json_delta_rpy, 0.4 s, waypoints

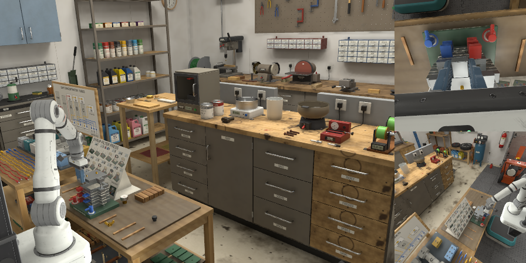R 361 309 194, 0 0 -100, -1 100 0, 26. Base. Camera -426 -1359 954, 68 68 -29, 70 -72 -5

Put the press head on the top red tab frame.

{"arm": {"position": {"x": -1.6, "y": 0.0, "z": -13.5}, "rotation": {"roll": 0.0, "pitch": -3.0, "yaw": 0.0}, "grip": 0.00}, "base": {"forward": 0.1, "left": 0.0, "turn_left": 0.0}}
